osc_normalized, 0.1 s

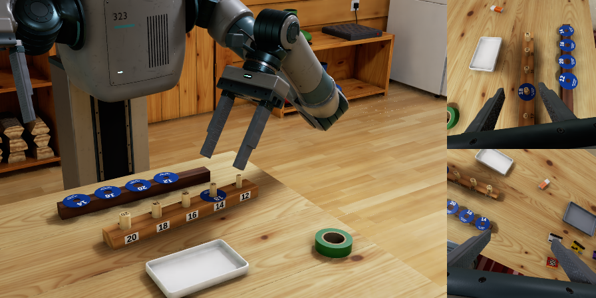R 399 -452 204, 43 -6 -90, 19 -97 15, 128. L 566 -99 102, 11 -57 -82, -99 -15 -3, 72. Camera 1315 -697 534, -72 57 -40, 62 78 1

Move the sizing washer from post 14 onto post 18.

[0.000, 0.000, 0.000, 0.000, 0.000, 0.000, -1.00, 0.004, -0.046, -0.031, 0.056, 0.021, -0.017, -0.12]
